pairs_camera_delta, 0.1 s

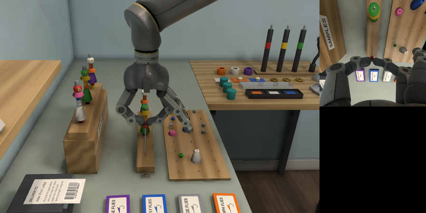R -36 46 829, -2 89 46, 100 0 6, 4, tips 0 -17 158, 30 111 168, 0 11 160, -30 111 167. Camera 538, 2 -89 -45

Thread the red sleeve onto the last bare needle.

position x=-1 y=+29 z=+15 grip=-4 thumb thumb_x=+0 thumb_y=+2 thumb_z=-1 index index_x=+0 index_y=+0 index_z=+0 middle middle_x=+0 middle_y=-2 middle_z=-1 ring ring_x=+0 ring_y=+0 ring_z=+0
